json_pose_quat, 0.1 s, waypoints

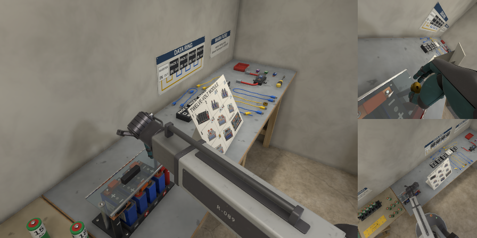R 642 -241 153, -1 0 -100, 33 -94 0, 34, tips 15 24 122, 24 73 123, 6 72 123, -8 30 73, -17 30 64. Base. Camera 177 283 762, 46 -70 -55, -83 -55 0
{"arm": {"position": [0.642, -0.241, 0.153], "rotation": [0.001, -0.986, -0.169, 0.006], "gripper": 0.034, "thumb": [0.015, 0.024, 0.122], "index": [0.024, 0.073, 0.123], "middle": [0.006, 0.072, 0.123], "ring": [-0.008, 0.030, 0.073], "little": [-0.017, 0.030, 0.064]}, "base": [0.000, 0.000, 0.000]}

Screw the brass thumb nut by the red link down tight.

{"arm": {"position": [0.640, -0.237, 0.153], "rotation": [0.001, -0.878, -0.479, 0.001], "thumb": [0.014, 0.023, 0.122], "index": [0.024, 0.072, 0.123], "middle": [0.007, 0.072, 0.123], "ring": [-0.009, 0.031, 0.078], "little": [-0.018, 0.032, 0.070]}, "base": [0.000, 0.001, 0.000]}
